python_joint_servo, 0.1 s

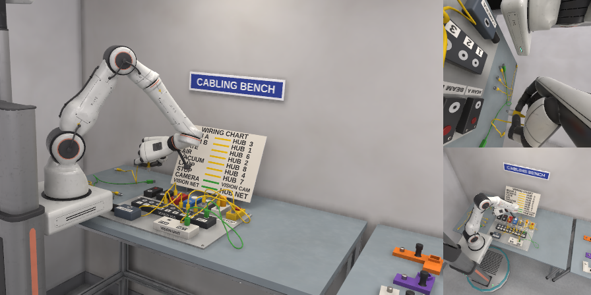R joints 32 26 115 -100 -106 0, 493 -18 148, 52 61 -60, -76 65 1, 0, tips 25 51 154, 26 80 157, 9 65 89, -15 61 80, -31 60 72. Torso joints 573. Base. Camera -962 -1194 671, 85 47 -22, 50 -87 6
arm.servo_j([0.552, 0.454, 2.000, -1.739, -1.847, -0.002])
arm.gripper.move(0.000)
arm.move_thumb(0.025, 0.051, 0.154)
arm.move_index(0.026, 0.080, 0.157)
arm.move_middle(0.009, 0.065, 0.089)
arm.move_ring(-0.015, 0.061, 0.080)
arm.move_little(-0.031, 0.060, 0.072)
torso.move(0.573)
base.move(0.000, 0.000, 0.000)

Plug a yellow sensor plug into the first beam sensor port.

arm.servo_j([0.604, 0.542, 1.979, -1.703, -1.887, -0.126])
arm.move_thumb(0.029, 0.073, 0.143)
arm.move_index(0.030, 0.060, 0.144)
arm.move_middle(0.009, 0.065, 0.088)
arm.move_ring(-0.015, 0.061, 0.079)
